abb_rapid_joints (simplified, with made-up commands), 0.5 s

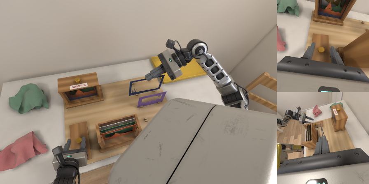R joints 65 55 -37 103 -66 78 -33, 459 -160 286, 18 80 -57, 98 -21 0, 0. L joints -7 37 -6 138 -152 65 14, 423 203 75, 77 -28 -57, -35 -94 0, 50. Torso joints 357. Base. Camera 185 101 737, 43 -34 -84, -50 -86 10
T_ROB_R: MoveAbsJ [64.6,55.1,-36.9,102.5,-66.4,77.8,-33.0], v10, fine, tool0;
T_ROB_R: g_MoveTo 0.2;
T_ROB_L: MoveAbsJ [-6.9,37.0,-5.6,138.4,-151.8,64.6,14.0], v10, fine, tool0;
T_ROB_L: g_MoveTo 50.0;
Set_torso [356.9];
Set_base [0.0,0.0,0.0];

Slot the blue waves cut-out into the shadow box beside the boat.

T_ROB_R: MoveAbsJ [67.5,49.0,-42.5,120.3,-77.4,68.5,-10.9], v300, fine, tool0;
T_ROB_R: g_MoveTo 0.0;
Set_base [-0.1,0.0,0.0];
